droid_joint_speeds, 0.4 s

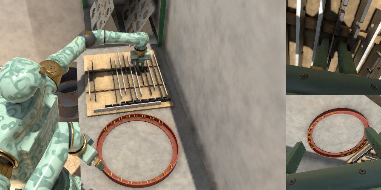R joints 132 47 -85 120 156 -105 48, 369 -129 311, 10 26 -96, -89 45 3, 110. L joints 78 82 -76 65 121 -99 -55, 411 657 36, 0 0 -100, 93 36 0, 17. Torso joints 301. Base. Camera 612 -595 1176, -9 67 -74, 98 17 3

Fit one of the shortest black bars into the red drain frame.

[0.00, 0.00, 0.00, 0.00, 0.00, 0.00, 0.00, 0.00, -0.01, 0.00, 0.00, 0.00, 0.00, 0.01, 0.00, 1.00, 0.000, 0.000, 0.000, 0.000]
